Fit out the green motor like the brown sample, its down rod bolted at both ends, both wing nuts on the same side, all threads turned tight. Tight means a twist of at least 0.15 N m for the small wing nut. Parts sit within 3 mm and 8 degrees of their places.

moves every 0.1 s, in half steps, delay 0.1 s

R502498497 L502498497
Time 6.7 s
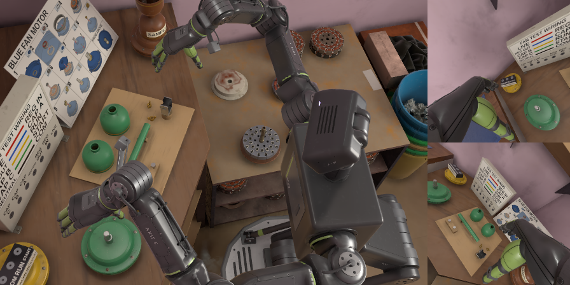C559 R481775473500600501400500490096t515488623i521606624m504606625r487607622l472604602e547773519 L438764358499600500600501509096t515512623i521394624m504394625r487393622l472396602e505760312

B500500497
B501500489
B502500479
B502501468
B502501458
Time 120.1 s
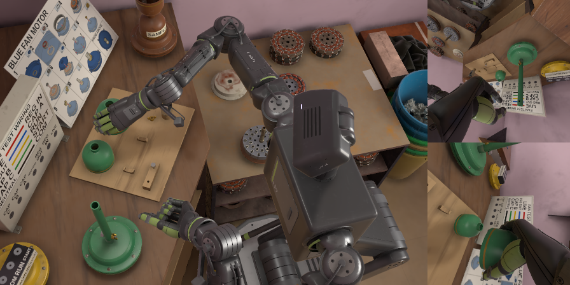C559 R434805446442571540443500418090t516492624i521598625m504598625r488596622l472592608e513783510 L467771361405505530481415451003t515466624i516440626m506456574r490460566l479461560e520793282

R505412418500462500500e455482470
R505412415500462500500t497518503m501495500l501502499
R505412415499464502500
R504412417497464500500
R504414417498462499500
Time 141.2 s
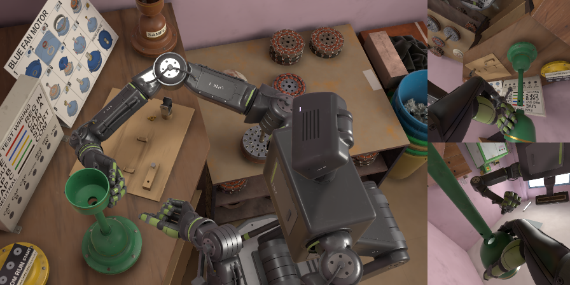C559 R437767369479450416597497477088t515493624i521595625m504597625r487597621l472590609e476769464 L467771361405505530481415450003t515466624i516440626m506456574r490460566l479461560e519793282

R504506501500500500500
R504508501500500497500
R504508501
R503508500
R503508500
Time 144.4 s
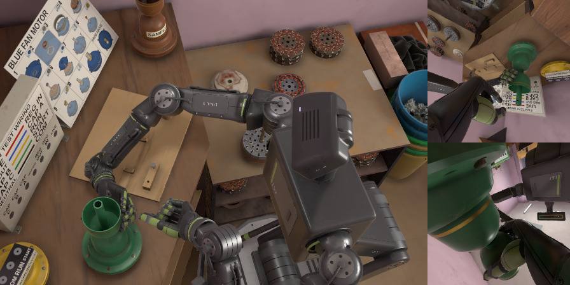C559 R437808370479450416597496478087t515492624i521593625m504596625r487596621l472590609e474794458 L467771361405504530481415450003t515466624i516440626m506456574r490460566l479461560e519793282

R503504500
R503506500
R503506500
R503498500
R503496502
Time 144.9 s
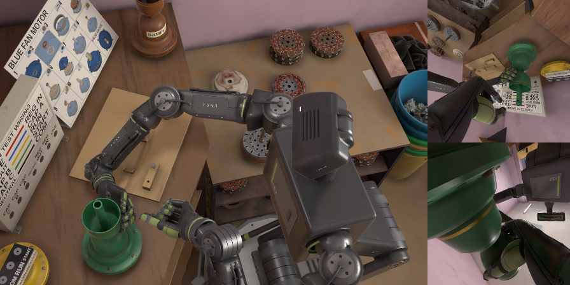C559 R437809369479450416597496478087t515492624i521594625m503596625r487596621l472590609e474795457 L467771361405504530481415450003t515466624i516440626m506456574r490460566l479461560e519793282

hold
Rt500519503i500491501m501492500r500496501
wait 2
Rt499515503i499493501m501493501r500498500
Rt500506501i500497500m500498500r500499500
Rt500499500i500501500m500501500r500501500l500501500
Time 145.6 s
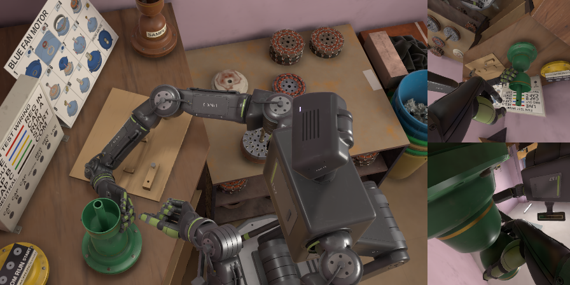C559 R437809370479450416597496478088t515491624i521594625m504596626r487596622l472590609e474794457 L467771361405504530481415450003t515466624i516440626m506456574r490460566l479461560e519793282

Rt500498500i500503500m500503500r500503500l500503499
Rt500496499i500505500m500505500r500505500l500505498
Rt500489494i500518495m500515496r500516497l499519490
Rt500489493i500515495l500517490
Rt500495497
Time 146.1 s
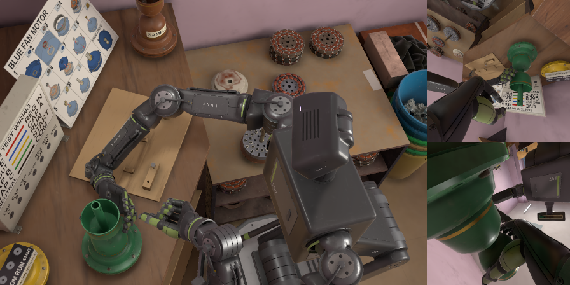C559 R437809370479450416597495478096t515481619i522610622m504610623r487610620l472606601e474794458 L467771361405504530481415450003t515466624i516440626m506456574r490460566l479461560e519793282

Rt498501500l500504497
Rt499502502
Rt499501501
R502498501t499501500
R504498505t501500500
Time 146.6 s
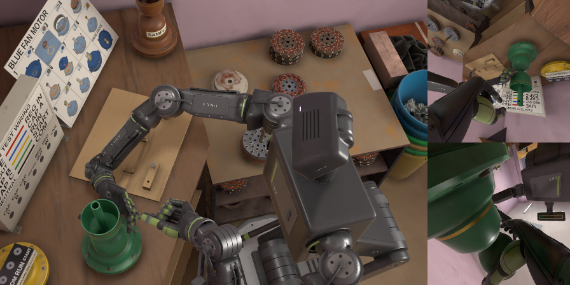C559 R437809370478450416597495478096t514482620i522612620m504613622r487613619l473607600e474794458 L467771361405504530481415450003t515466624i516440626m506456574r490460566l479461560e519793282

R508498516
R510496530
R513496545
R516498561
R519498570504500498500
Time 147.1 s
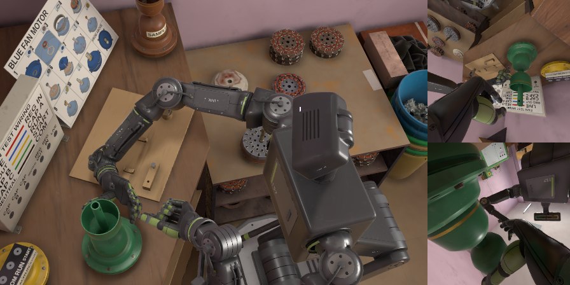C559 R440809380478450416597495478096t515482620i522612620m504613622r487613619l472607600e476793467 L467771361405504530481415450003t515466624i516440626m506456574r490460566l479461560e519793282

R521496577512500491500
R526494584525500484500
R527494589536500477500e555460596
R530490592548500471500e568462601
R531488594558500464500e580462595
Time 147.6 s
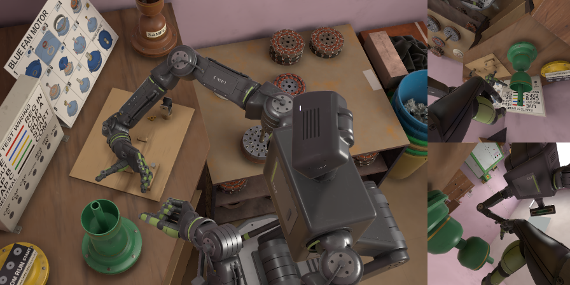C559 R446809403471479407595485474096t515482620i522612620m504613622r487613619l472607600e490784491 L467771361405504530481415450003t515466624i516440626m506456574r490460566l479461560e520792281

R532490593561500461500e585472583
R530488592561500461500e573478562
R529490590562500459500e563482546
R528494588560502458500e548490532
R528496585554510456500
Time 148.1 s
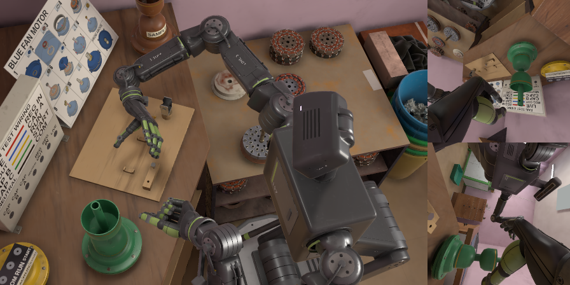C559 R454810430474544414586471459096t515482620i522612620m504613622r487613619l472607600e510778508 L467771361405505530481415450003t515466624i516440626m506456574r490460566l479461560e519793282

R528498582549518457500
R528502578543530455500
R528506575537540455500
R528510572535546459500
R526512571533550457500
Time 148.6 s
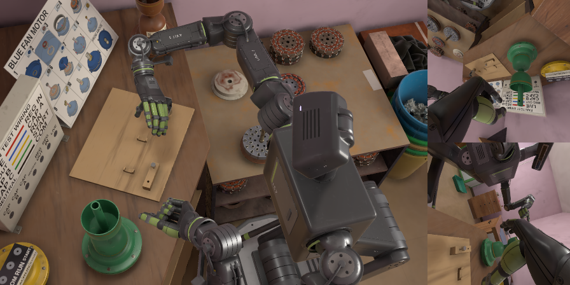C559 R461813453478582446553464423096t515482620i522612620m504613622r487613619l472607600e526784516 L467771361405504530481415451003t515466624i516440626m506456574r490460566l479461560e519793282

R525510572533552457500
R525512572532550459500
R523512571532550459500
R522514570532550459500e528518504
R519512563529546462500e519514502
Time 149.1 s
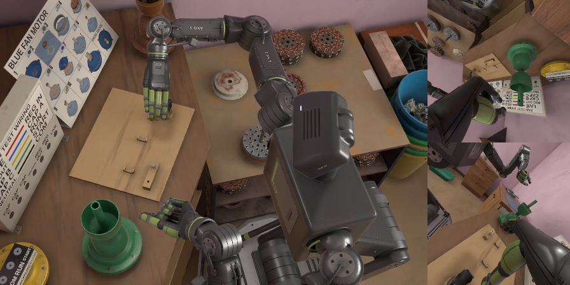C559 R467817475496598481497481402096t515482620i522612620m504613622r487613619l472607600e538791518 L467771361405504530481415451003t515466624i516440626m506456574r490460566l479461560e519793282

R516510555525540468500e512506501
R512506540520530478500e504502501
R509504525514518485500
R504500511506508492500
hold
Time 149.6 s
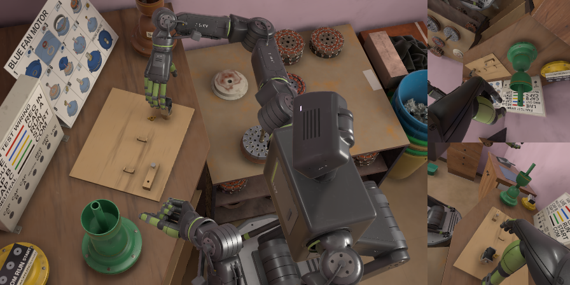C559 R470820485512599496471499404096t515482620i522612620m504613622r487613619l472607600e539792519 L467771361405504530481415451003t515466624i516440626m506456574r490460566l479461560e519793282

R501498498
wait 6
Ri499499501m500499500
Rt500501501i498498502m500488502r500494501l499503498
Rt500503502i496496502m500457493r500468500l500485506
Rt500505502i495494502m502437467r502436480l504451502
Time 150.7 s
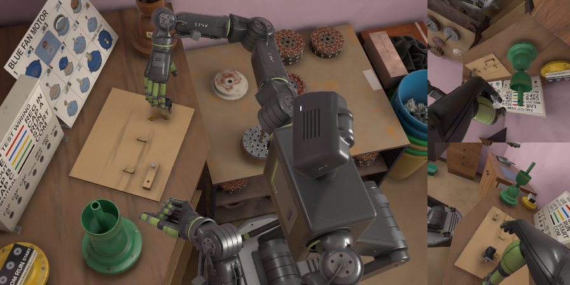C559 R470820485512599496472499404096t515482621i519611622m504594623r487601620l472604602e539791519 L467771361405504530481415451003t515466624i516440626m506456574r490460566l479461560e519793282

Rt500506502m502451457r503439454l507434476
Rm502477466r502465450l505454456
Rr500492472l502482463
Rm500498493r501499493l500498481
Rm500499495r500500498
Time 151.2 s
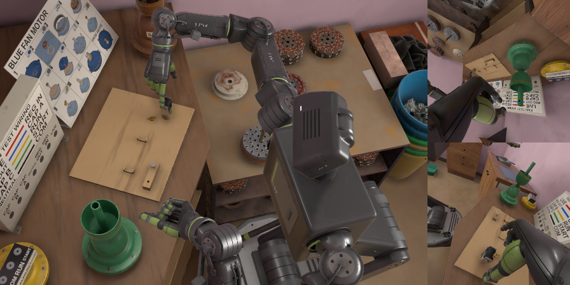C559 R470820485512599496472499404072t515488623i516606623m506544578r489540570l478539563e539791519 L467771361405504530481415451003t515466624i516440626m506456574r490460566l479461560e519793282

Rl500501497
Rr500500497l501500498
Rl501500499
Rr500500498
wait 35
R498506496t500510502i499489502
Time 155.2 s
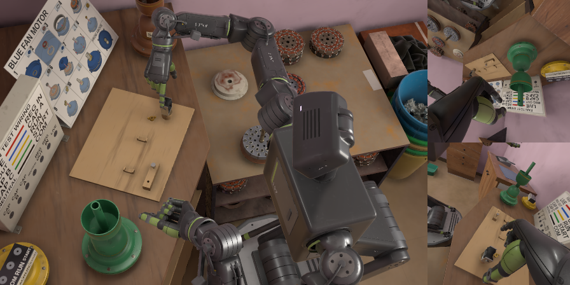C559 R470820485512599496472499404071t515488623i516606623m506543574r490540566l479539560e539791519 L467771361405504530481415451003t515466624i516440626m506456574r490460566l479461560e519793282

R495518496t500518502i499481502
R491532498503500500500t500516501i500483501
R490544497t500511500i500487500
R491542495i500494500
R494536498t500507500i500494500
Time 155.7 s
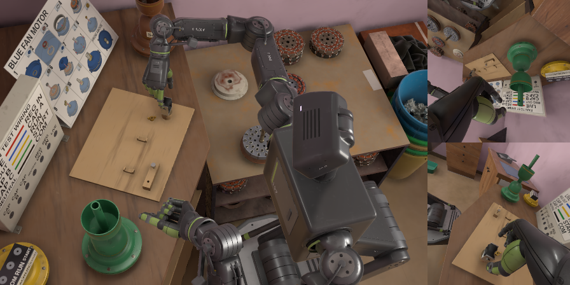C559 R467829485513599497472500404041t515508624i515584625m506543574r490540566l479539560e538791519 L467771361405505530481415451003t515466624i516440626m506456574r490460566l479461560e519793282

R498528499t501520498i502483498m500500498r500500498l500501498
R501522498t500506500i500493500m501500500r500500499l500501500
R501516498t500496500i500505500r500500501l500500501
R503510500i499510501m500500501r500500501
hold
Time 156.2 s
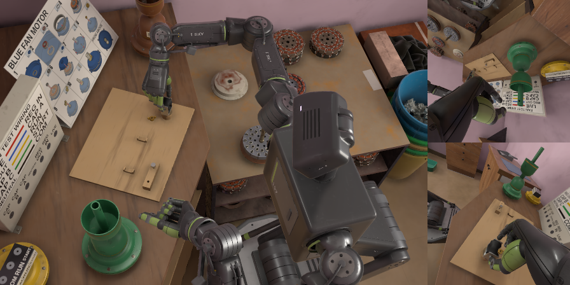C559 R467835485513599496472500404034t515513624i515580625m507543574r490540566l478539560e539790519 L467771361405504530481415451003t515466624i516440626m506456574r490460566l479461560e519793282

hold
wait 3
Rt500506500i500495500
hold
Ri500495500
Rt500504500i500495500
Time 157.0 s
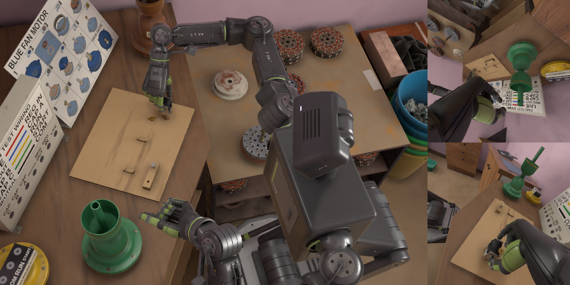C559 R467836485512599496472500404029t515516624i515577625m506543574r490540566l478539560e539790519 L467771361405504530481415451003t515466624i516440626m506456574r490460566l479461560e519793282

Rt500504500i500495500
Ri500495500
Rt500504500i499500500
Ri500496499l501500499
Rt500506499i501492499m500500498r500500498l501500498
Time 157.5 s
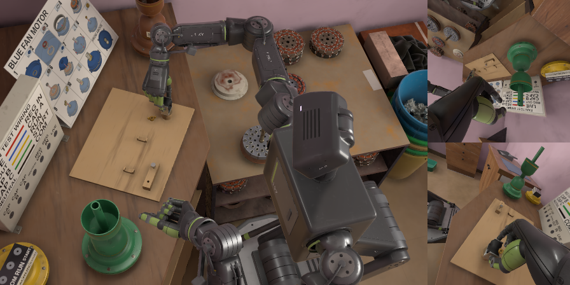C559 R467835485512599496472500404024t515519625i515574625m506543574r490540566l479539560e539790519 L467771361405504530481415451003t515466624i516440626m506456574r490460566l479461560e519793282

Rm500500497r500500497l501500497
Rt500507499i501492499m500500497r500500497
Rt500508499i500492499m500500497r500500497l500500497
R501500498t501509498i501491498m500500497r500500497
Rt501511498i501490498m500500497r500500497l500500498
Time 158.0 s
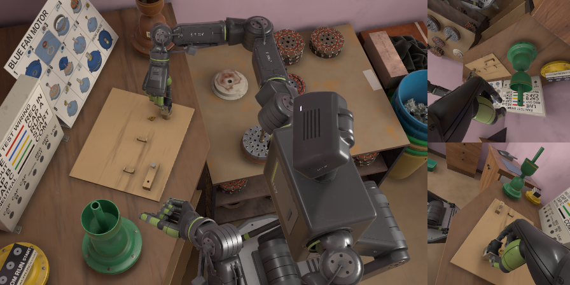C559 R467835485512599496472500404020t515521624i515570625m506543569r490540562l479539555e539790519 L467771361405504530481415451003t515466624i516440626m506456574r490460566l479461560e519793282

Rt501512498i502488498m500500497r500500497l501501498
hold
R501494498m500500497r500501498l500501498
R501488498
R500478497
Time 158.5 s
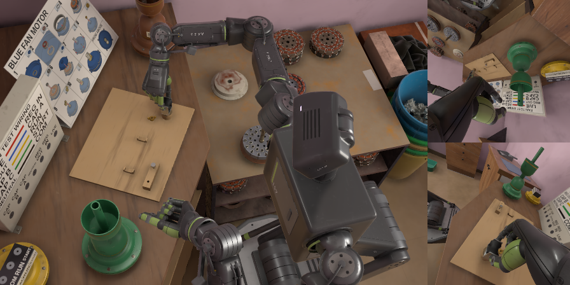C559 R467834485512599496472500404020t515522624i516570626m506543565r490541558l479540553e539790519 L467771361405505530481415451003t515466624i516440626m506456574r490460566l479461560e519793282

R501468496m500501498r500501498l500501499
R500456490
R495448484
R490442467500502500500m500501499r499501499l500501499
R486436449
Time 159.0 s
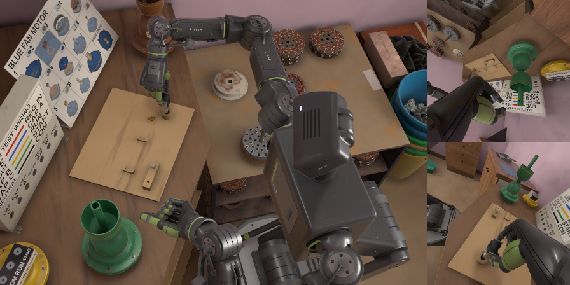C559 R466823481512599496471500404020t515522624i516570626m506544563r490542556l478542551e536788518 L467771361405504530481415451003t515466624i516440626m506456574r490460566l479461560e519793282

R481428430
R477424416
R474422409
R474422406500498500500
R475420405e438444469
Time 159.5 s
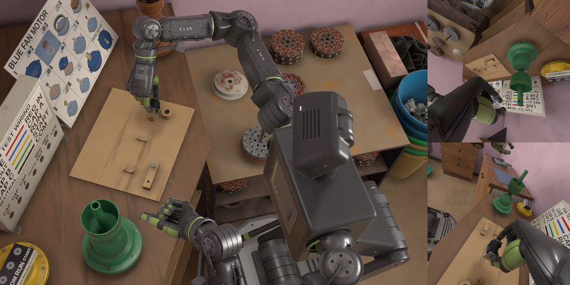C559 R459803459513599497472501404021t515522624i516570626m506545562r489542556l478542551e521779514 L467771361405505530481415450003t515466624i516440626m506456574r490460566l479461560e519793282

R475420408e441438465
R475420408e443438459
R475422408
R475422408
R477420406
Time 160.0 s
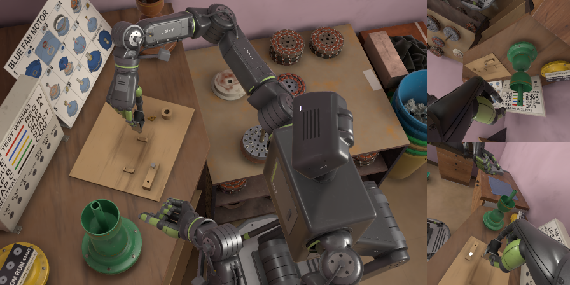C559 R452782433513599497472501404021t515522624i516570626m506545562r489542556l478542551e504762501 L467771361405505530481415451003t515466624i516440626m506456574r490460566l479461560e519793282

R477420406
R477420406
R475422408
R477424409
R477436409
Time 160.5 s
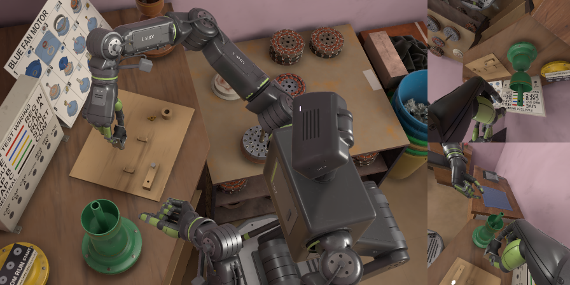C559 R444761408513599497472501404021t515522624i516570626m506545562r489542556l478542551e492746478 L467771361405505530481415450003t515466624i516440626m506456574r490460566l479461560e519793282

R477450409499498502500
R477468412
R478484414
R478498417
R480506418
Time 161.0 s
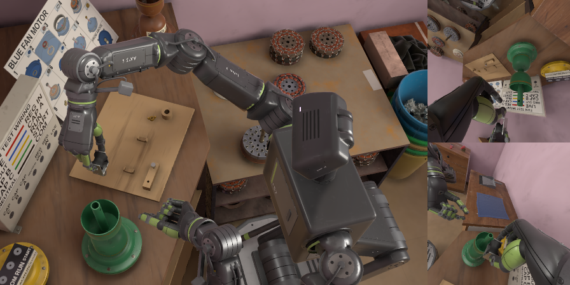C559 R437754383513599497473501404021t515522624i516570626m506545562r489542556l478542551e485740453 L467771361405505530481415450003t515466624i516440626m506456574r490460566l479461560e519793282

R482508428
R487506439
R490504457
R495502474
R500498490
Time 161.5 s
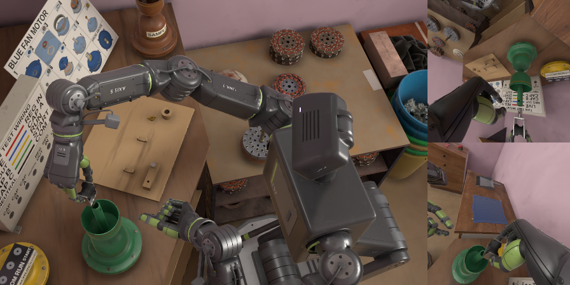C559 R433756368512599497473501404021t515522624i516570626m506545562r489542556l478542551e483742436 L467771361405504530481415450003t515466624i516440626m506456574r490460566l479461560e519793282

hold
hold
R502498501
R502498501
Rt502512498i500488497r500501500
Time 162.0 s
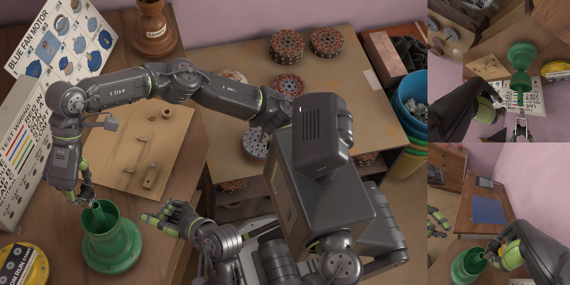C559 R433756368512599497472500404021t515522624i516570626m506545562r489542556l478542551e483742435 L467771361405504530481415450003t515466624i516440626m506456574r490460566l479461560e519793282

hold
hold
R505496504
R504496505
hold
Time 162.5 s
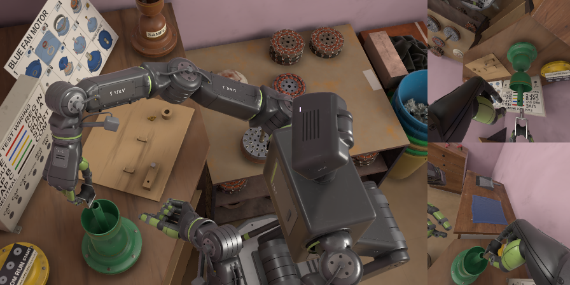C559 R433756368512599497472500404021t516522624i514570625m506545562r490543556l478542551e483742436 L467771361405504530481415450003t515466624i516440626m506456574r490460566l479461560e519793282

hold
hold
R509498502498498499500
R513498503498494499500t499512498i502488497
R514498505498492499500
R514498505497494500500
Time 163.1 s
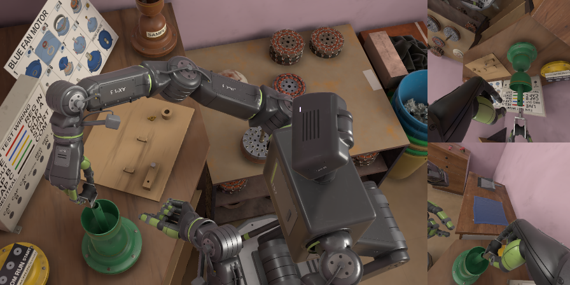C559 R435756369513599497476500403021t515521625i515569625m506545562r490543556l478542551e483742437 L467771361405504530481415450003t515466624i516440626m506456574r490460566l479461560e519793282

hold
R506496502
hold
hold
hold
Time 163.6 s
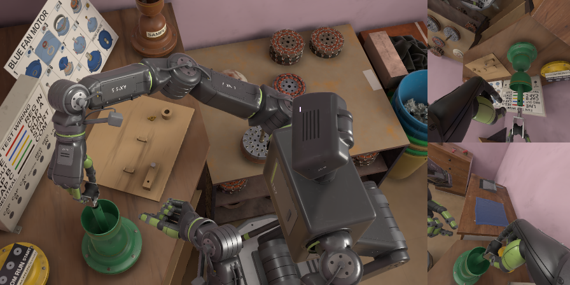C559 R436756369513599496477499403021t515521625i515569625m506545562r490543556l478542551e483742439 L467771361405504530481415450003t515466624i516440626m506456574r490460566l479461560e519793282

R504500501503502500500
R504502501503504500500
R506502499502504501500
R503504500502504501500
R503506500502504501500
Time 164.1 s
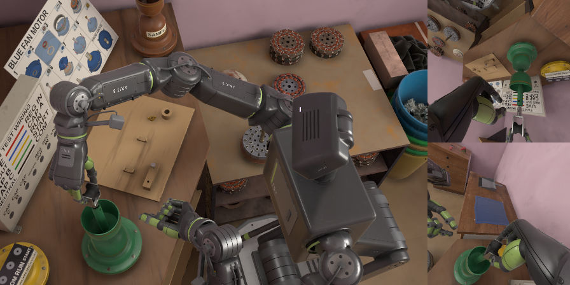C559 R436758369513599497474501403021t515521625i515569625m506545562r490543556l478542551e483742440 L467771361405504530481415450003t515466624i516440626m506456574r490460566l479461560e519793282

R503508500
R504508501
R503508502e501498506
R503508502
R502508501
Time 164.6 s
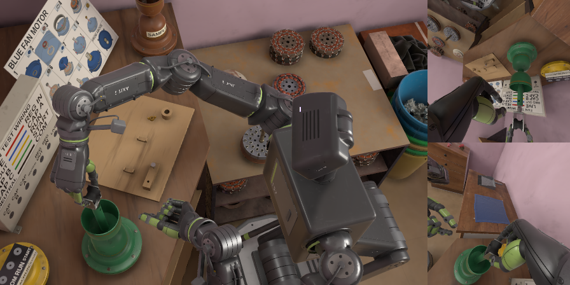C559 R436761369512599497473501404021t515521625i515569625m506545562r490543556l478542551e483741443 L467771361405504530481415450003t515466624i516440626m506456574r490460566l479461560e519793282

R503510500
R503510500
R502508501
R503508502
R503506502
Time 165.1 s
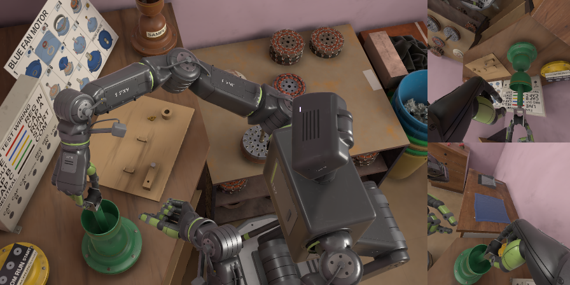C559 R436764369512599497473501404021t515521625i515569625m506545562r490543556l478542551e483743445 L467771361405504530481415450003t515466624i516440626m506456574r490460566l479461560e519793282

R502506501
R503506500
R503504500
R502502501
hold
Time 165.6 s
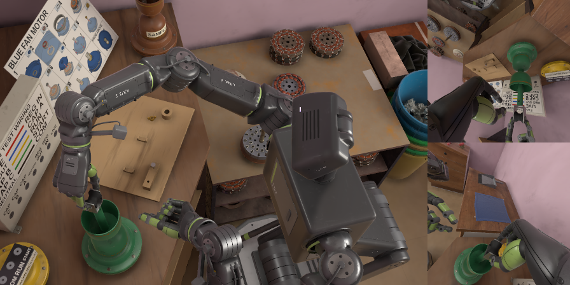C559 R436766369512599497473501404021t515521625i515569625m506545562r490543556l478542551e482743446 L467771361405504530481415450003t515466624i516440626m506456574r490460566l479461560e519793282

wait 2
R504500501t500506499i501494499
Rt501500500i500499500
Rt500498500i500502500
Rt500496500i500504500
Rt500490500i500511500m500499503r500499502l500499501
